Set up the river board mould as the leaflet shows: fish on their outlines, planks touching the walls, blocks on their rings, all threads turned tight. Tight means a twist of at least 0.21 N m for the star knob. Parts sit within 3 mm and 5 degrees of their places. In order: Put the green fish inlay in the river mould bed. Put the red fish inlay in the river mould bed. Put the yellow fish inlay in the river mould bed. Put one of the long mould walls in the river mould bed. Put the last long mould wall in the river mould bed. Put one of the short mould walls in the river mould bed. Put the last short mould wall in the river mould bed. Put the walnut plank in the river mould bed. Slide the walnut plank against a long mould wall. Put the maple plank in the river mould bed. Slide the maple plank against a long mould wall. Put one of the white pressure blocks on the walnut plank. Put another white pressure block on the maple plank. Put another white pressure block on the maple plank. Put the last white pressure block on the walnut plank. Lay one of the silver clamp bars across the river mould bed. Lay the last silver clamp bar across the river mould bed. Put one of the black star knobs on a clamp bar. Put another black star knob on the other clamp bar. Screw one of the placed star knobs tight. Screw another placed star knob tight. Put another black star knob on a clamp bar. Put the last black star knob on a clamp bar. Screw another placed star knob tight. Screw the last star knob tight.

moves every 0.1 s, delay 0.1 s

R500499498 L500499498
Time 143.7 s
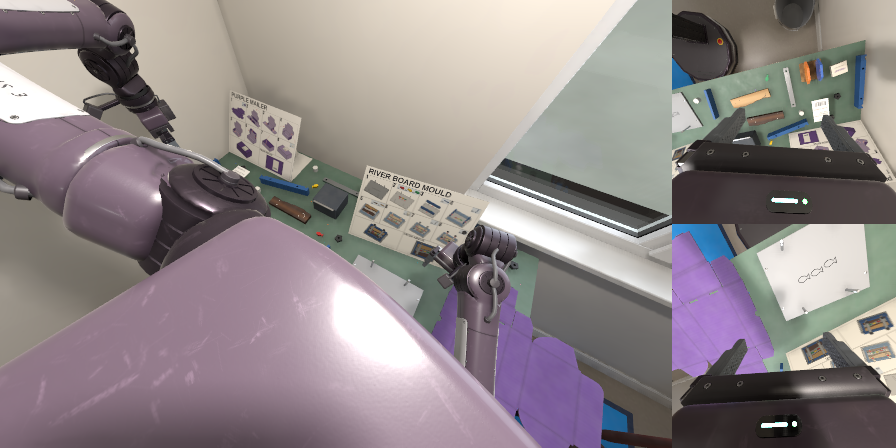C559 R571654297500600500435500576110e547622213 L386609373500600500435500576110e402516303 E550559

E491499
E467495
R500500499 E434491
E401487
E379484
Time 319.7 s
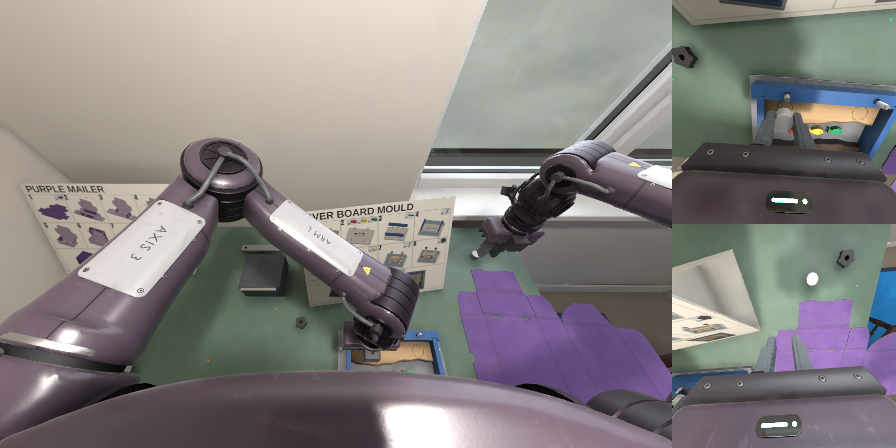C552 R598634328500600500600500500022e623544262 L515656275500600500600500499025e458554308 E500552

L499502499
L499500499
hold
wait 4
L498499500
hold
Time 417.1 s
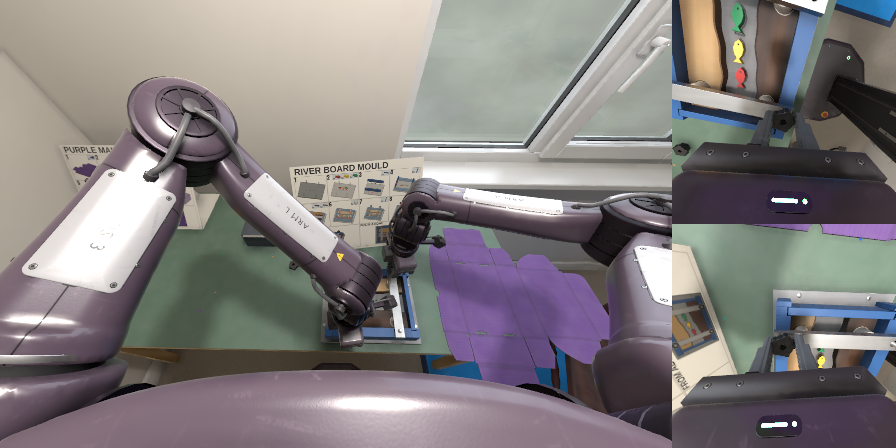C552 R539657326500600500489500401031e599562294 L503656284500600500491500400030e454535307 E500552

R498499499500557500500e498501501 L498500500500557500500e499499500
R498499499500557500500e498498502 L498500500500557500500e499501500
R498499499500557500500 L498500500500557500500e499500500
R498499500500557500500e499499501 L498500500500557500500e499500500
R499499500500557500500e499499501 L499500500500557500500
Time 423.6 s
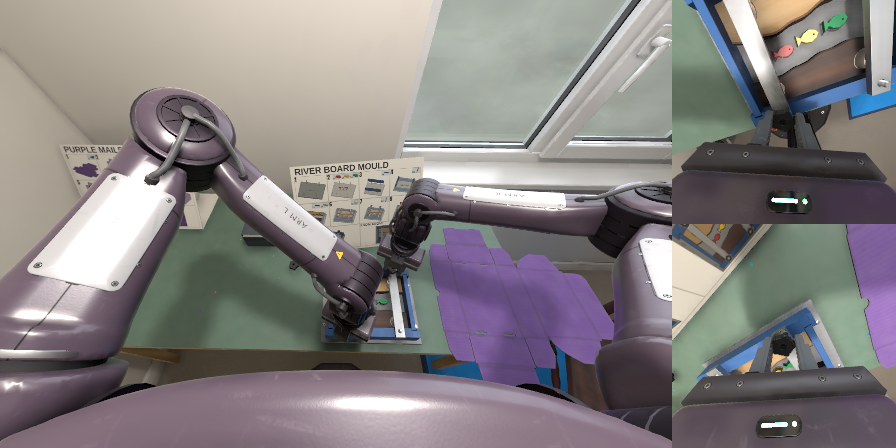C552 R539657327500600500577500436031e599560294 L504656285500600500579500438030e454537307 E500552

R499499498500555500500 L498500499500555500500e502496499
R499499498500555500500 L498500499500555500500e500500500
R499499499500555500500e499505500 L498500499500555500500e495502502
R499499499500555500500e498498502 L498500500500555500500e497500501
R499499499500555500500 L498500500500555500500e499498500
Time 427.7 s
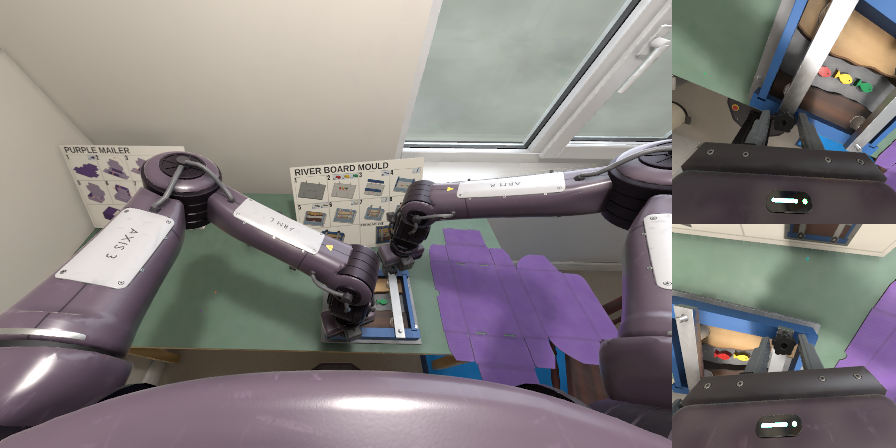C552 R539657327500600500587500550040e594546299 L503657285500600500585500552039e441559310 E500552

R499499499500445500500e500502500 L499499499500445500500e499498500
R499499499500445500500 L499500499500445500500e499501500
R500499499500445500500e499500501 L499500499500445500500e500501500
R499499500500445500500e499502501 L499499500500445500500e497503500
R499499500500458500478 L499499500500457500478e497502500
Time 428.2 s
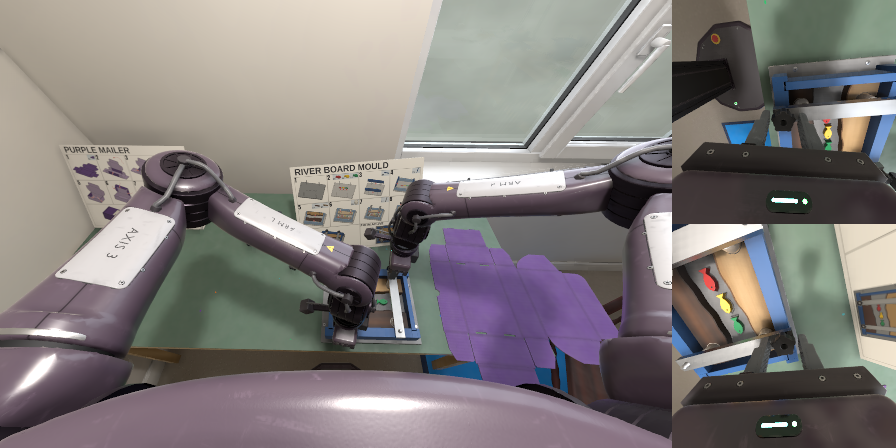C552 R539657327500600500500500600040e594546299 L503657285500600500498500600039e441559310 E500552

R499499500500480500500 L499500500500480500500
L499500499
hold
hold
hold
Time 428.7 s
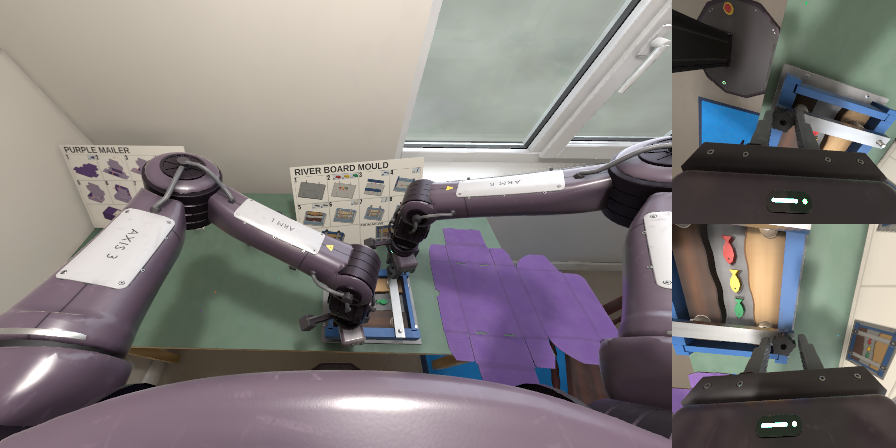C552 R539657327500600500482500598040e593546299 L503657285500600500480500598031e441559310 E500552

hold
hold
hold
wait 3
R499500499500523500500 L499499500500523500500
R500500499500547500500 L499499500500546500500e506484501
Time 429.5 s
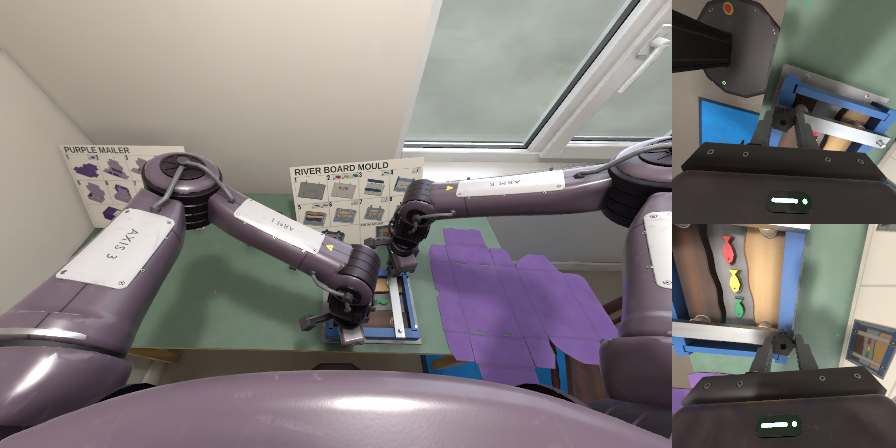C552 R539657327500600500487500599031e594547299 L503657285500600500485500599030e441559310 E500552

R500500499500555500500 L499499499500554500500
R500500499500555500500 L500499499500555500500
R500500498500554500500 L499499499500556500500e509483500
R500500498500554500500 L499499499500555500500
R500500498500555500500 L499499499500555500500
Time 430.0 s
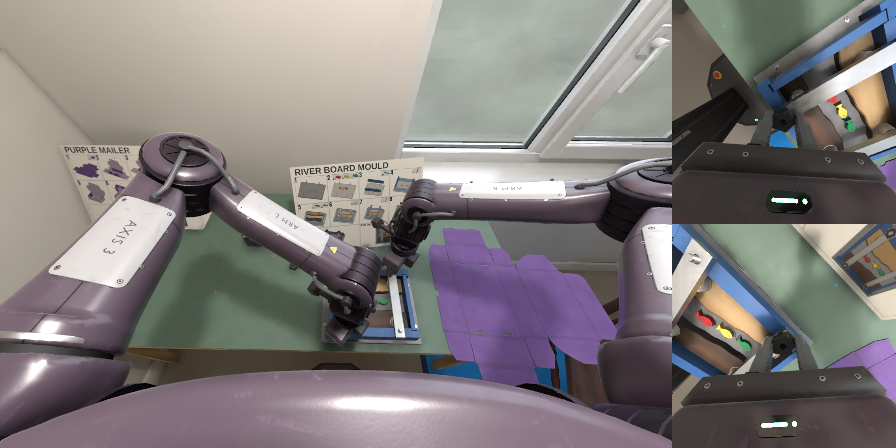C552 R539658327500600500578500563031e597554297 L504658285500600500577500564030e446550310 E500552

R499500498500556500500 L499499499500555500500e509482498
R499500498500555500500e502511498 L499499499500555500500
R499500498500555500500 L499499499500555500500
R499500498500555500500 L499499499500555500500e511480496
R499500499500555500500 L499499499500555500500
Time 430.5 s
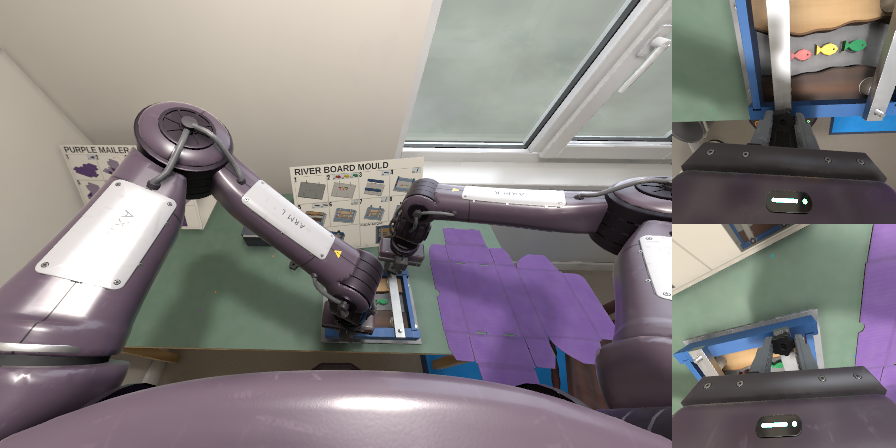C552 R539657327500600500593500463031e599559295 L504657285500600500594500466030e452539308 E500552

R499500499500555500500 L499499499500555500500e504491498
R499500499500555500500e500507499 L499499499500555500500
R499500499500555500500 L498499499500555500500e499497500
R499500499500555500500 L498499499500555500500e497500501
R499500499500555500500e499500501 L498499500500555500500e497500501
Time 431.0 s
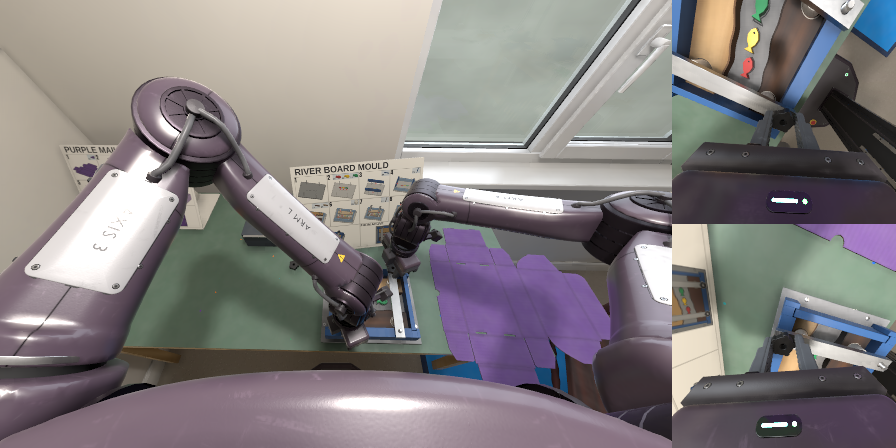C552 R539657327500600500515500401031e599563294 L503657285500600500517500402030e455536307 E500552

R499500499500555500500 L498499500500555500500e496501501
R499500499500555500500e499502501 L499499500500555500500e499499500
R499500499500555500500e498498502 L499499500500555500500e497500501
R499500499500555500500 L499499500500555500500e497500501
R499500499500555500500e499503500 L499499500500555500500e499500500
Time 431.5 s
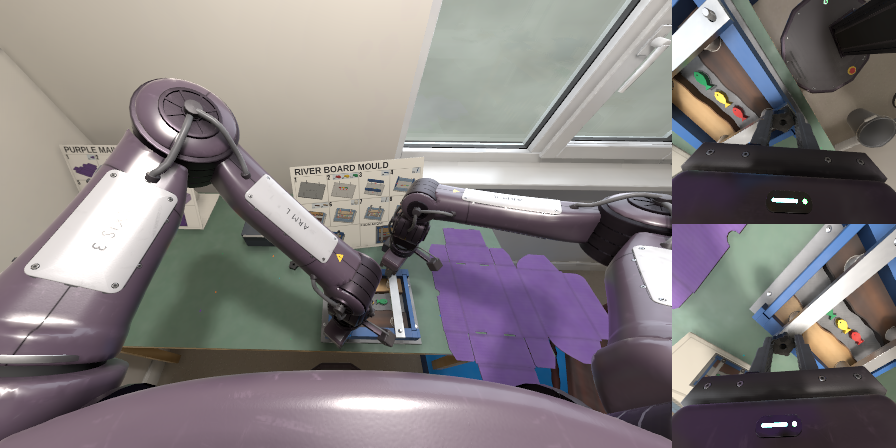C552 R539657327500600500422500438031e599563294 L503657285500600500423500436030e454537307 E500552

R499500499500555500500e498498502 L499499500500555500500
R499500499500551500500 L499499500500551500500
R499500499500532500500 L499499500500532500500
hold
L499499499500502500500
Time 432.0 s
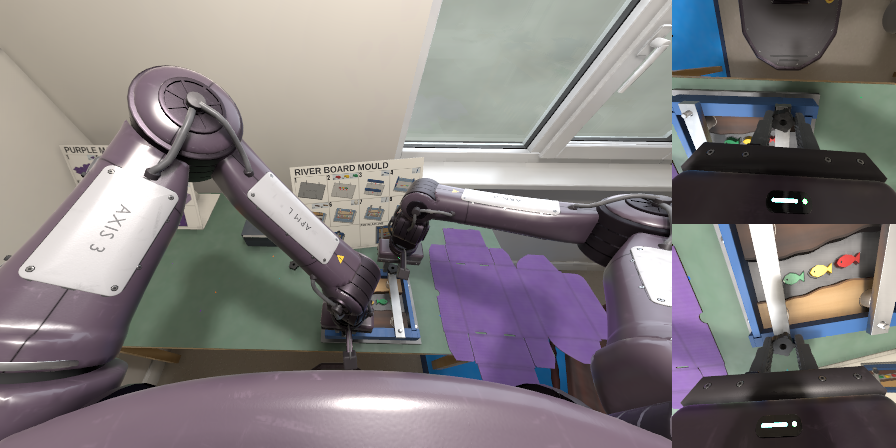C552 R539657327500600500401500514031e599564294 L503657285500600500401500511030e457533306 E500552

hold
R499500498500500500510 L499499499500500500510
R499500498500500500509 L499499499500500500509
hold
hold
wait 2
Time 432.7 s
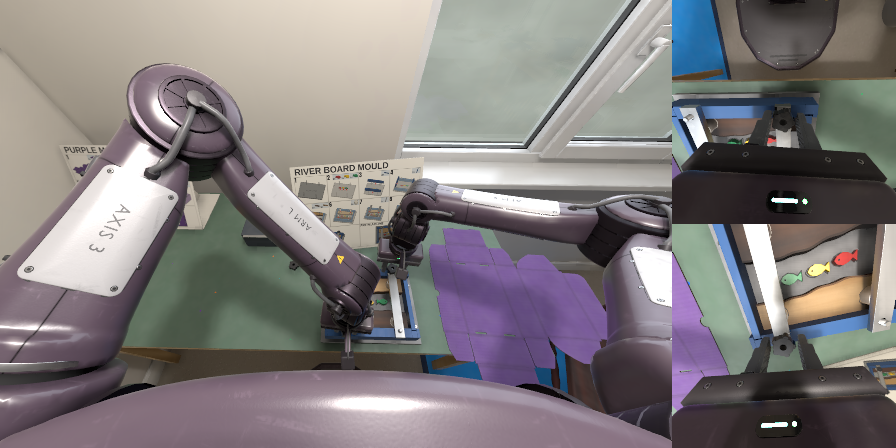C552 R539658327500600500401500514040e599564294 L503657285500600500401500512039e457532306 E500552

R500498500500496500500 L499500499500496500500
R500498500500477500500 L500500499500476500500
R500499499500456500500e497491504 L501499499500456500500
R499500499500447500500 L500499499500447500500
R499499499501445500500 L499500499500445500500
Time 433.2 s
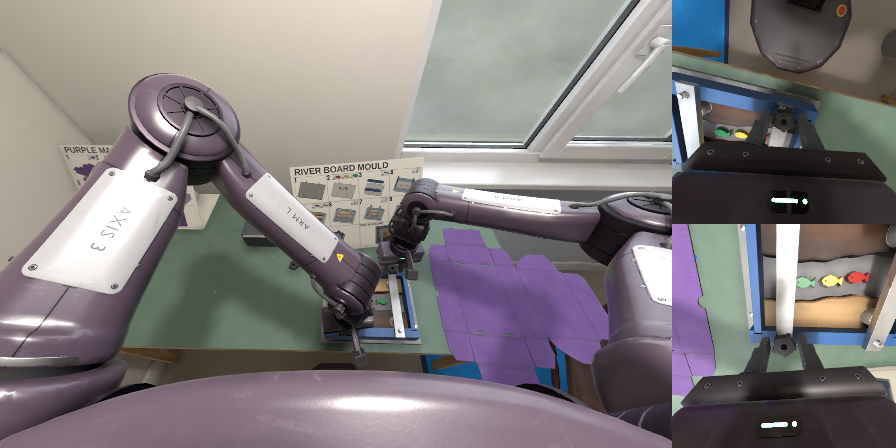C552 R539657327500600500405500469040e599561295 L503657285500600500406500467039e453538308 E500552

R499499499501445500500 L499500499500445500500
R500499499500445499500e497488504 L499500499500446500500
R499499499500445499500 L499499499500445500500
R499499499500445500500 L499499499500445500500
R499499499500445500500 L499500499501445500500
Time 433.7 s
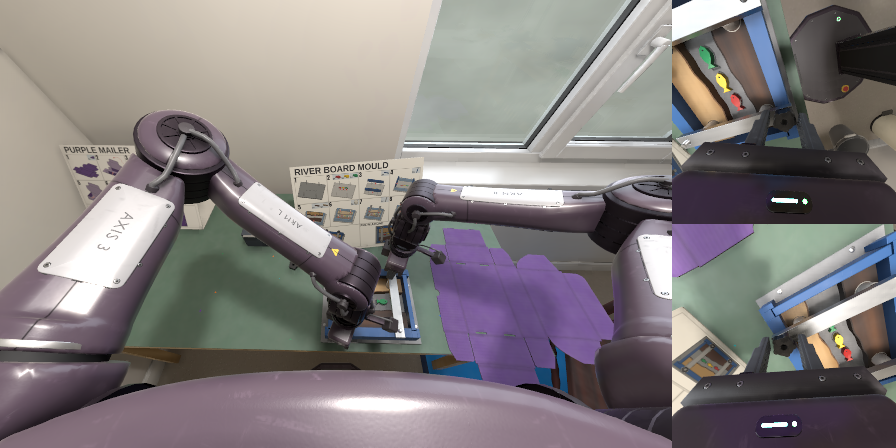C552 R539657327500600500479500402040e598556296 L503657285500600499482500402039e446548310 E500552

R500499499500445500500e494488505 L499500499501445500500
R499499499500445500500 L499500499500445500500
R499498499500445500500 L499500499500446500500
R499499499500445500500 L499500499500446500500
R499499499500445500500e493488504 L499499499500445500500e493513499
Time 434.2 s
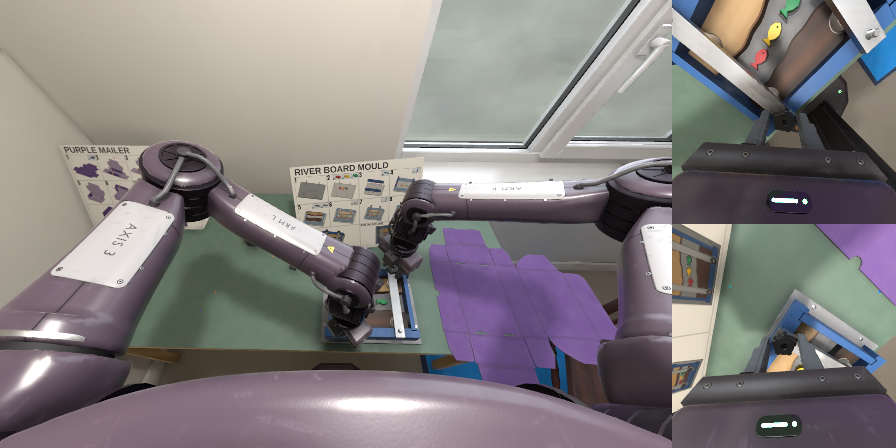C552 R539657327500600500574500433040e596550298 L503657285500600500576500434039e441558310 E500552

R500499499500445500500 L499499499500444500500e499500500
R500499500501446500500e496495502 L500499499500445500500
R499499499501446500500 L500499499500446500500e499501500
R499500498500445500500e499502501 L499500499500445500500e500499500
R499499499500445500500e500504501 L499500499500445500500e500501500
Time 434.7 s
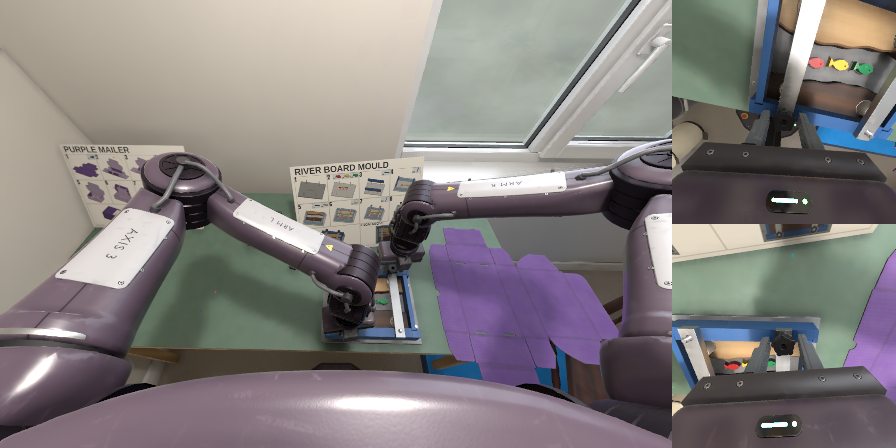C552 R539657327500600500595500531040e594546299 L503657285500600500594500533039e441559310 E500552

R500499499500445500500e500504500 L499500499500445500500e499500500
R499499499500445500500 L499499499500445500500e499500500
R499500499500445500500e497499502 L499499499500445500500e501497500
R499499500500445500500e499502501 L499499499500445500500
R499499500500449500478 L500499500500449500478e501498500
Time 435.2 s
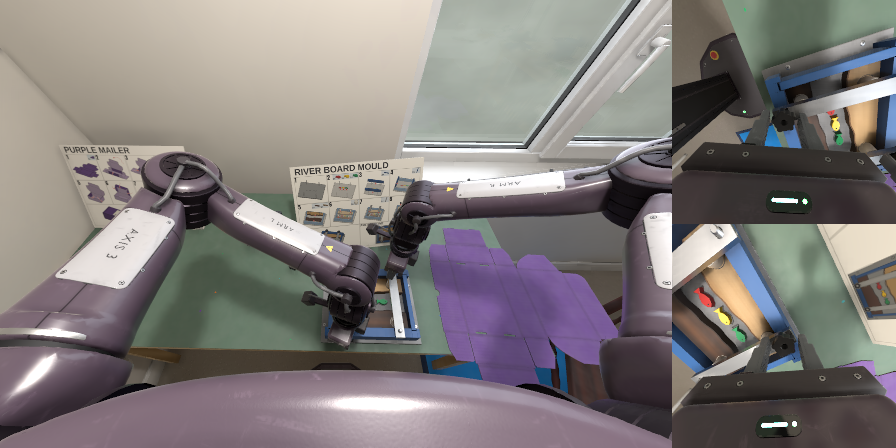C552 R539658327500600500521500598040e594547299 L503657285500600500519500598039e441560309 E500552

R499499499500468499500 L499500500500468500500e502492501
hold
R500499499
R500499499500500500500 L499500499500500500500
hold
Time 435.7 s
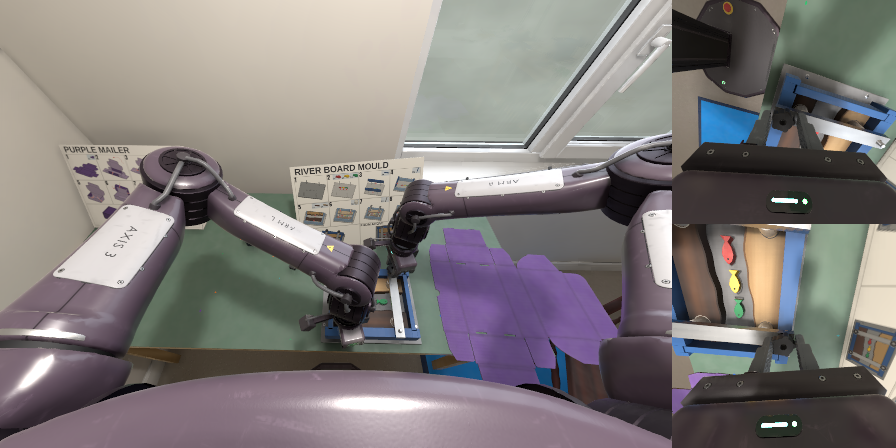C552 R539657327500600500482500598031e593545299 L503657285500600500480500598031e442557310 E500552

hold
hold
R500500499500523500500 L499500500500522500500
R500500499500546500500 L500500500500545500500
R500500499500555500500 L500500499500553500500e507484501
R500500498500555500500 L500500499500553500500
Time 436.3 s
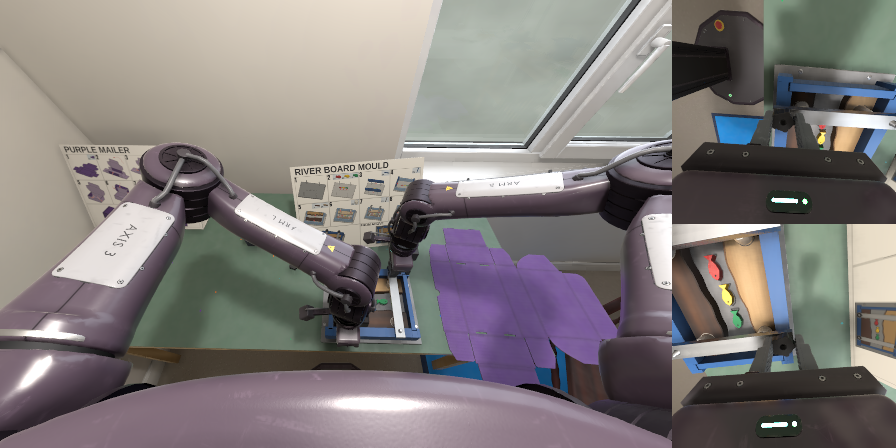C552 R539657327501600500526500597031e595549298 L504657285500600500522500597030e444553310 E500552

R500500498501555500500 L500500499500553500500
R500500498501555500500 L500500499500553500500e509482499
R500500498501555500500 L500500499500553500500
R500500498501555500500 L499500499500553500500
R500500498500555500500e502509498 L499500499500553500500e510483497
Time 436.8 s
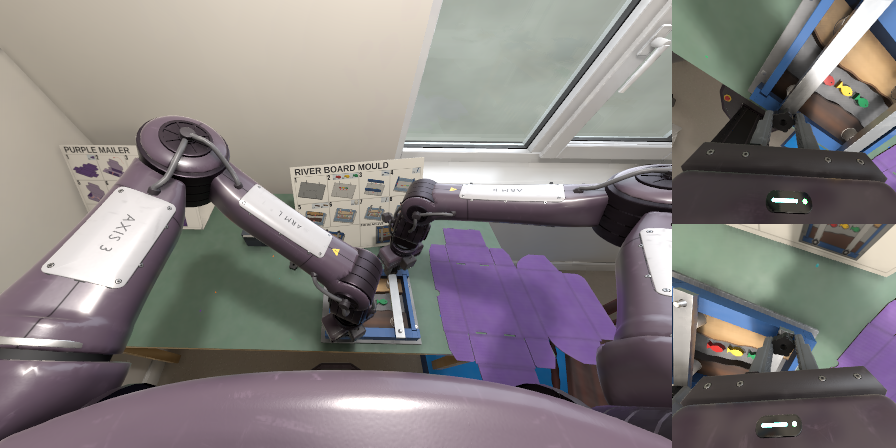C552 R539657327500600500597500526031e598556296 L504657285500600500594500533030e449544309 E500552

R499500498500555500500 L499500499500553500500
R499500498500555500500 L499500499500553500500
R499500498500555500500 L499500499500553500500
R499500498500555500500 L499500499500553500500e505493498
R499500498500554500500 L499500499500553500500e500499500
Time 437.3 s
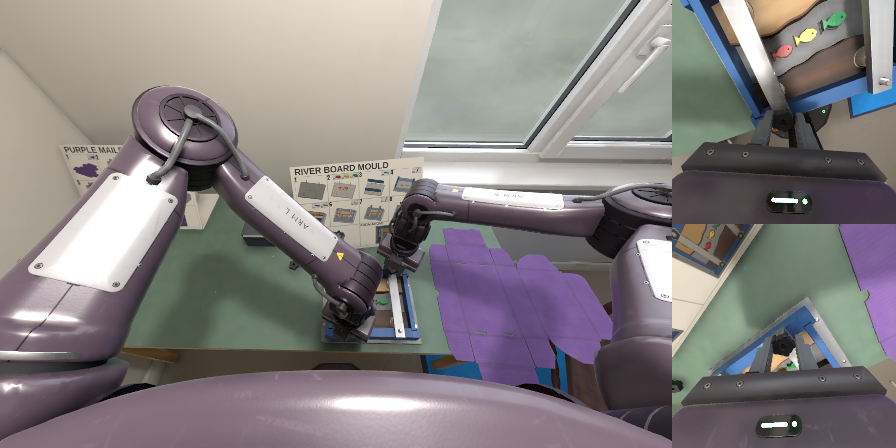C552 R539657327500600500571500430031e599561295 L504657285500600500578500437030e454537307 E500552

R499500498500554500500 L498500499500553500500e500500500
R499500498500555500500 L498500499500552500500e497500501
R498500498500555500500e498499502 L498500499500553500500e499499500
R498500499500555500500 L498500499500553500500e497501501
R498500499500555500500 L498500500500553500500e498501501
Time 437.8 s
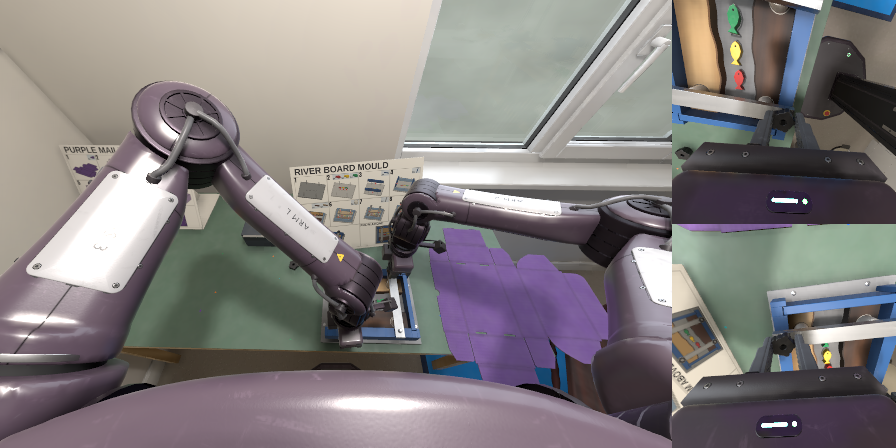C552 R539657327500600500475500403031e599563294 L503657285500600500489500401030e454537307 E500552

R499500499500553500500e498498501 L498500500500551500500e497501501
R499499499500546500500 L499500500500545500500
R499499499500538500500 L499500500500537500500e499499500
R499499499500528500500e499502501 L499500500500527500500e495504502
R499499499500519500500 L499500500500518500500
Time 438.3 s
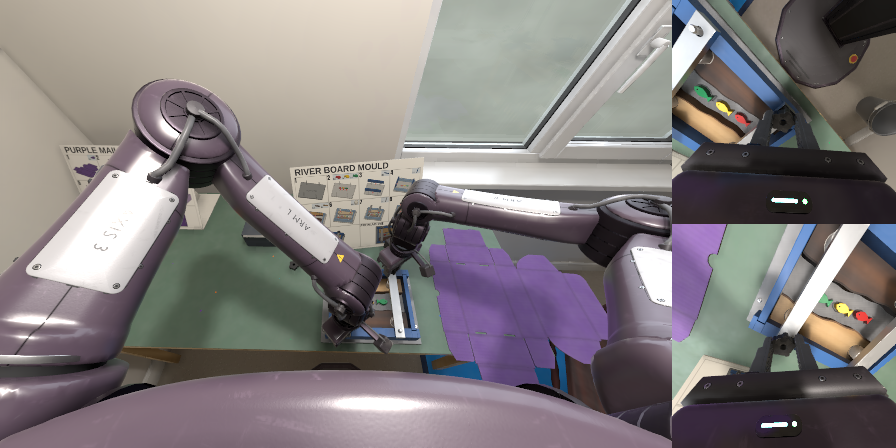C552 R539657327500600500411500454031e599563294 L503657285500600500420500440030e454537307 E500552

R499499499500511500500 L499500500500511500500
hold
hold
L499500499500509500500
L499500499500515500500
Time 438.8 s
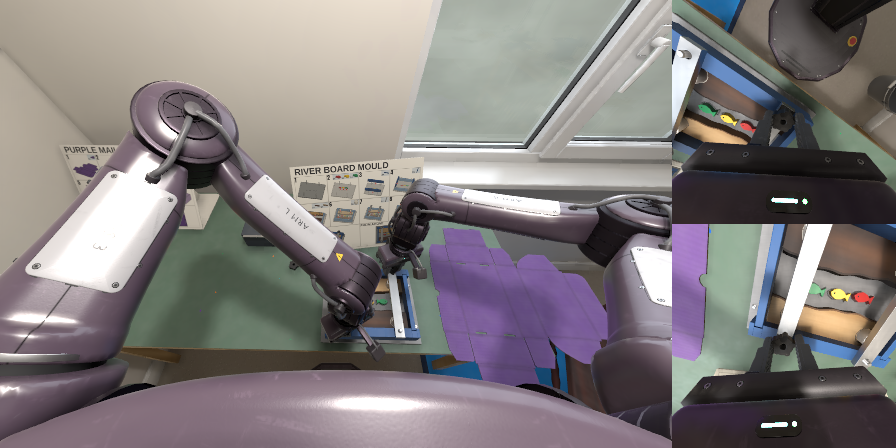C552 R539657327500600500406500466031e599563294 L503657285500600500413500451030e454536307 E500552

L499500499500512500500
hold
hold
R499499499500501500511 L499499499500501500511
hold
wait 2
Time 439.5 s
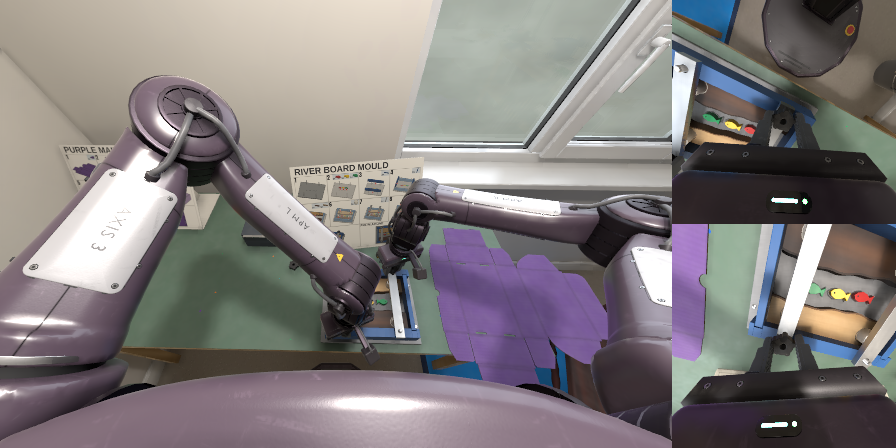C552 R539657327500600500406500466031e599563294 L503657285500600500407500462031e455535307 E500552

hold
hold
hold
hold
R500495499 L499495499
R499489499e500490502 L499489499
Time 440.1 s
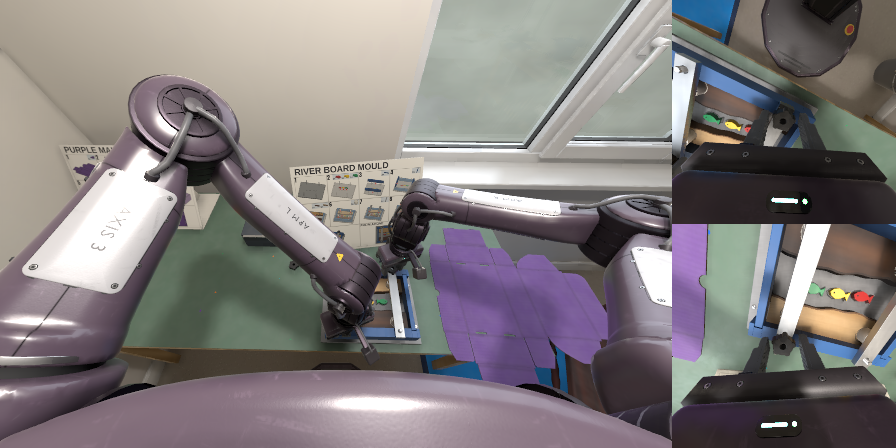C552 R539657327500600500406500467042e599563294 L503657285500600500407500463042e455535307 E500552

R499480499e499478504 L496478500500499500500
R499473499e499471504 L490471501500495500500
R499477499e499477503 L476474505500487500500
R499486498e500486502 L462483510500480500500
R499493499e499493501 L450491515500474500500
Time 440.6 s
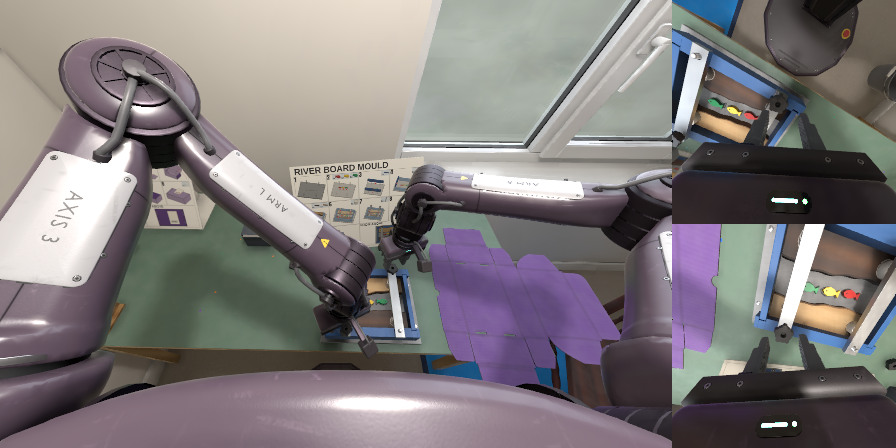C552 R539647327500600500406500467042e599551295 L496645287500600500413500451042e440525305 E500552

Re499498501 L443497517500469500500
L440500517500467500500e426511487
L440500516500467500500e416529479
L440500515500467500500e416538468
L439500516500468500500e426535457
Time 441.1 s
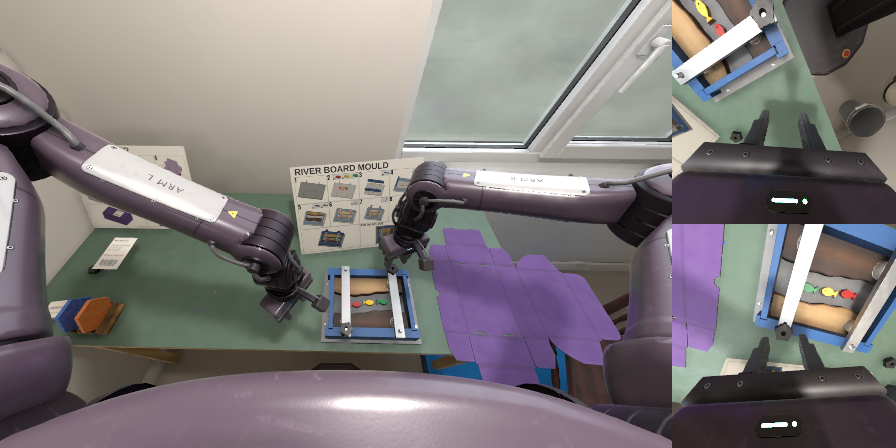C552 R539646327500600500406500467042e600551294 L465644296501600500456500410042e399535294 E500552

L439500517500467501500e438530451
L440500518500467501500
L440500518501467501500
L440499518501467501500
L440499518500467501500
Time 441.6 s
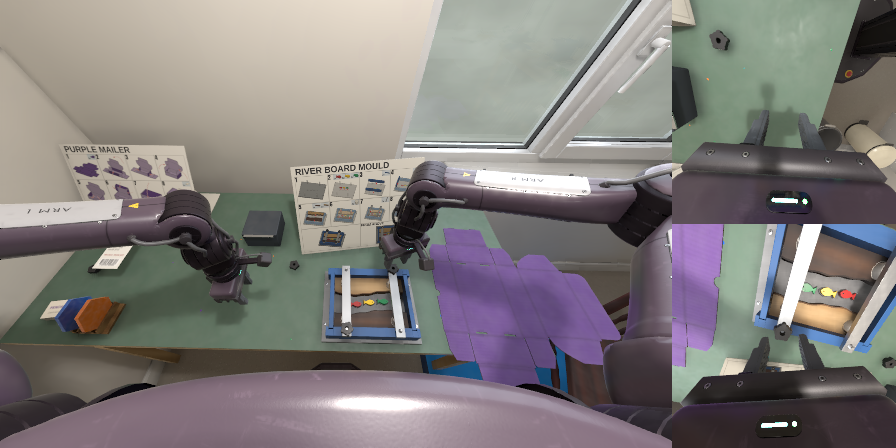C552 R539646327500600500406500467042e600551295 L432644306501600500517500401042e374545267 E500552

L441500517500468501500
L444499516500469500500
L448499515500471500500
L458499512500476501500
L469499509500483501500e499498497
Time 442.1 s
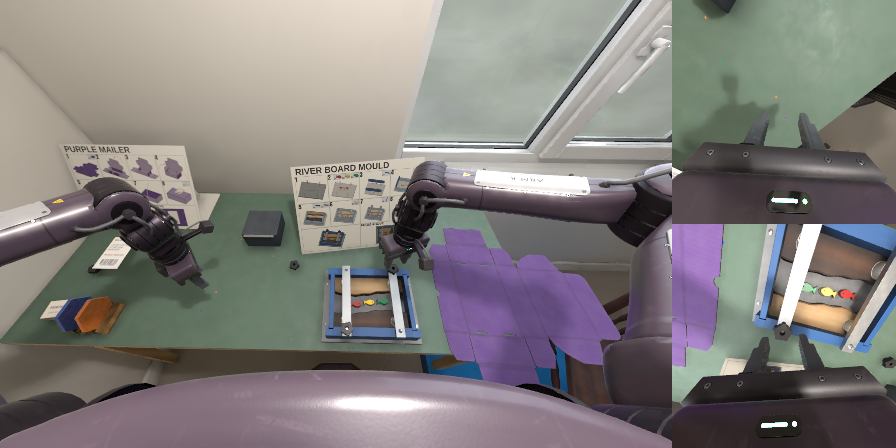C552 R539646327500600500406500467042e601551295 L401644315501600500569499427042e369549253 E500552

L482499505501490501500e501496501
L492499502501495501500e500498501
hold
hold
hold
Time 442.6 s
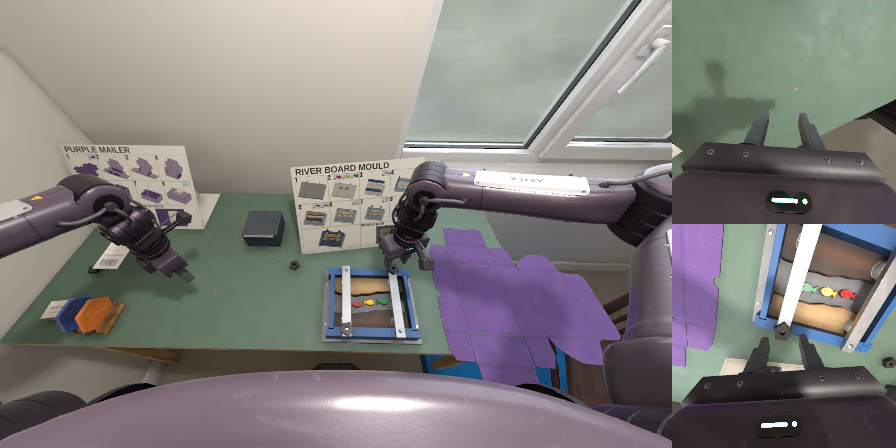C552 R539646327500600500406500467042e600551295 L394644317500600500578500438042e369549252 E500552

hold
hold
L502499499
R502499499 L503498499
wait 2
R501500499
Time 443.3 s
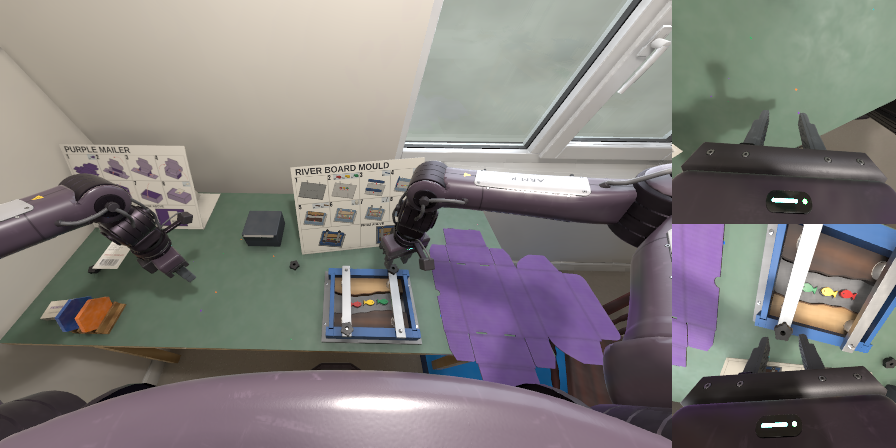C552 R539646327500600500406500467042e601551295 L395644317500600500578500437042e369548253 E500552

hold
B500502500
B502509500
B505521500
B508534499
R496499500500500499500 B510544499
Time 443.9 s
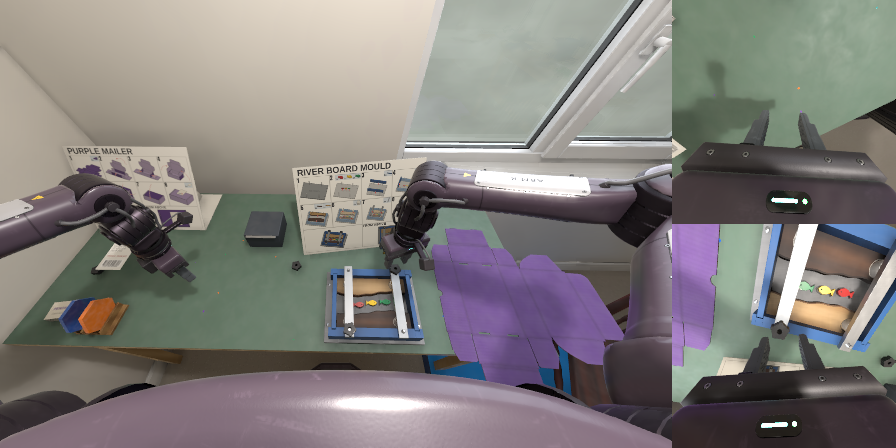C552 R539646327499600500406499467042e596552296 L394643317499600501578501437042e364548254 E500552

B511550500
B511554500
B511553499
B511550499
B510545499
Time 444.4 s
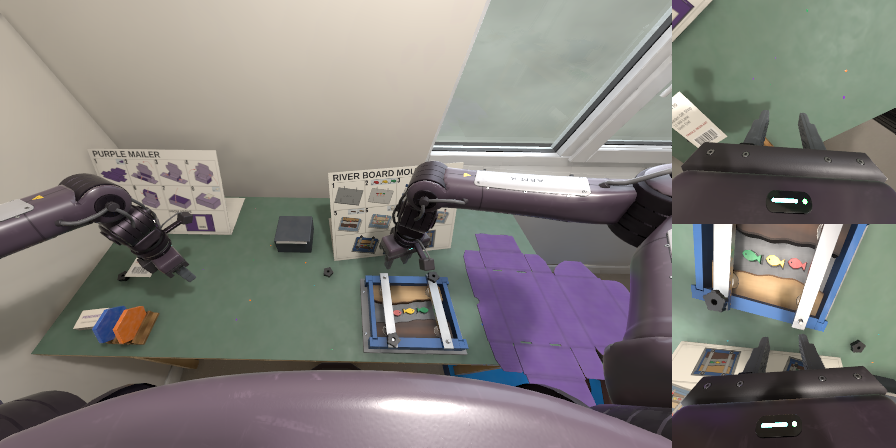C552 R540646327501600500406500467042e599551295 L395644317500600500578500437042e367548253 E500552

B508536499
B506525500
B503512500
hold
hold
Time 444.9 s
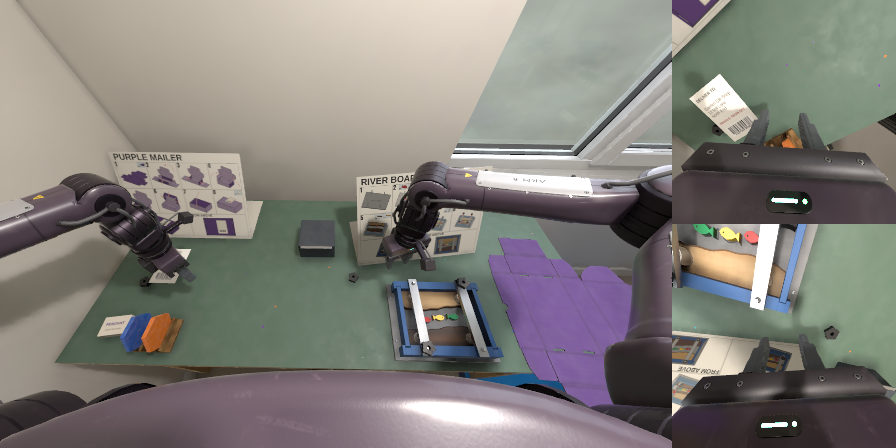C552 R541646326501600500406501467042e603551293 L396644317500600500578500437042e371548252 E500552

hold
hold
hold
hold
hold
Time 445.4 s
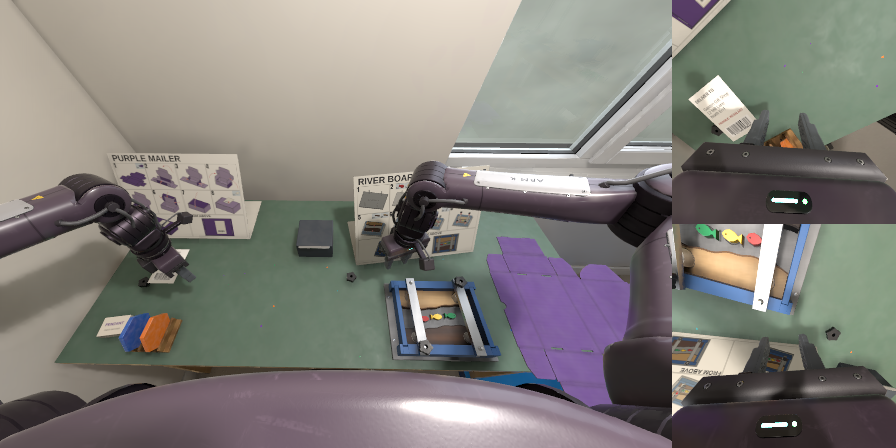C552 R540646327500600500406500467042e601551295 L395644317500600500578500437042e369548253 E500552

hold
hold
hold
R497499499500499500500
R492500500500498500500
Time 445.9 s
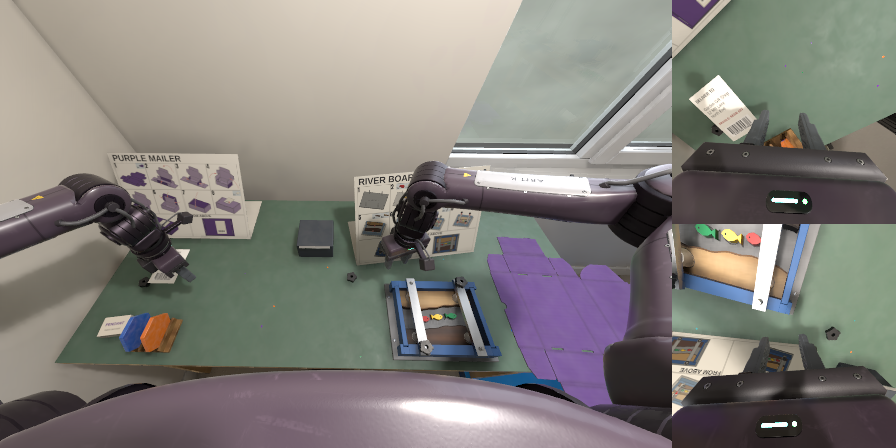C552 R539646327500600500406500466042e600551295 L394644317500600500578500437042e369548253 E500552

R482501501500495500500
R471504502500492500500
R461513503501490501500
R456521503501489501500
R459528502500490500500e458513519
